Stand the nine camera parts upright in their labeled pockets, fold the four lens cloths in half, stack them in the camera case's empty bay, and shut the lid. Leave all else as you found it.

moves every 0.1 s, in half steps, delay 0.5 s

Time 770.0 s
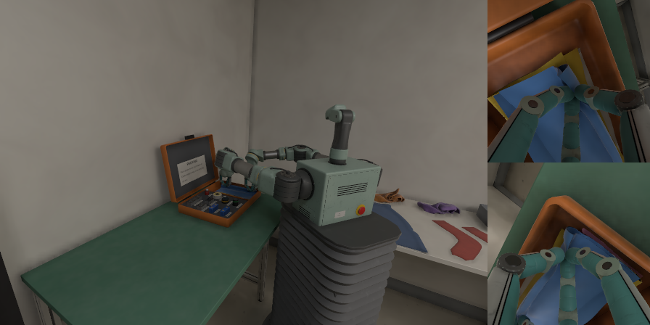C516 R519643582501598520463519409000t500486645i506500647m496501647e588575558 L477643599494596528537475590002t500516644i504501647m494501647e483574512

hold
Lm522509485
R504496498t500509496i483493488m515493489 Lt500492497i484506489m517506489
Rt500503499i495500495m502500496 Lt500496500i497498496m504499496
Rt500498502i506507499m492506500 Lt500500502i508492499m493492499
Rt500497502i508508500m489507500 Lt500502502i510491500m491491500
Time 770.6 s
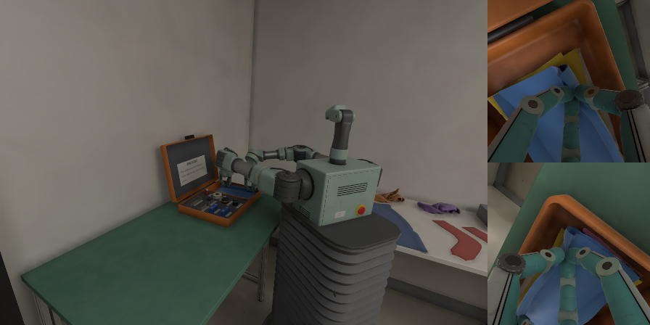C516 R518643582501598520463519409000t500486645i506500647m496501647e587575558 L477643599494596528537475590002t500516644i504501647m494501647e483574512

Ri509507501m491507501 Li510492501m491492501
Ri505503501m495504501 Li505496501m495496501
hold
hold
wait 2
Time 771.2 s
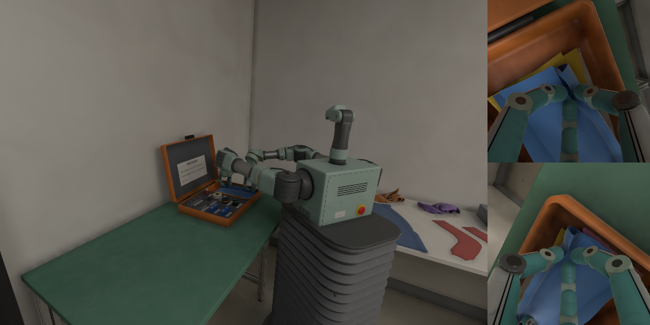C516 R518643582501598520463519409009t500484646i510506646m490505646e587575558 L477643599494596529537475590009t500516646i510495646m490495646e483574512

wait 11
R504494498 L504492498
R506490500 L504488501
R506484503499500501500 L506484503
R506480503 L507480504
R506476503496500502500 L506476503
R506472500496500502500 L506472500497500500500
R504466498496500502500 L503466497
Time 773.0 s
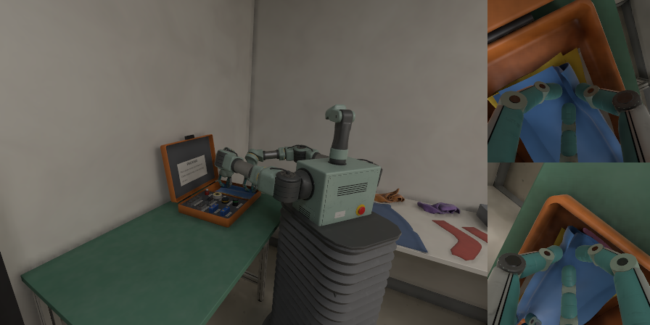C516 R518643582501598520463519409018t500483647i515509647m485509647e587575558 L477643599494596528537475590019t500517647i515491646m485491647e483574512

R503462494496500502500 L503462494
R501462493494500503500 L500460492499500501500
R500460492494500503500 L501460490497500503500
R500460492494500503500 L500460492
